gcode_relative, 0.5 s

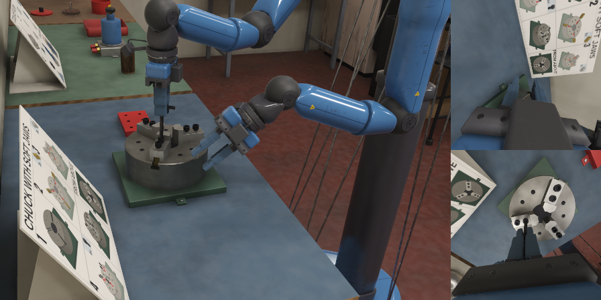R 602 58 216, 1 0 -100, -46 -89 -1, 7. L 543 217 166, 77 0 -64, 60 -35 72, 30. Base. Camera 783 1073 685, -28 -83 -49, -96 29 6

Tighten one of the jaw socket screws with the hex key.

T1 G91 G1 X0.4 Y0.0 Z3.0 A0.0 B-0.1 C-35.7 S0.1
